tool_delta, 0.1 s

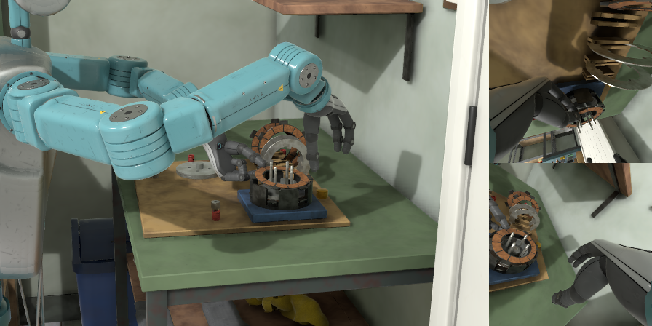R 152 404 1381, 11 99 13, 60 -17 78, 70, tips 15 4 124, 21 89 125, 4 89 125. L 36 479 1539, 79 -2 -61, 7 -99 12, 0, tips 16 -39 124, 17 -53 125, 6 -45 63. Base. Camera 561, 0 29 96, 100 -1 0

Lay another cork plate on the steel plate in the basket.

R500500500500500500501t500499500i500500500m500500500 L501491500504501501500t502490497i501509497m500500500 B500500500
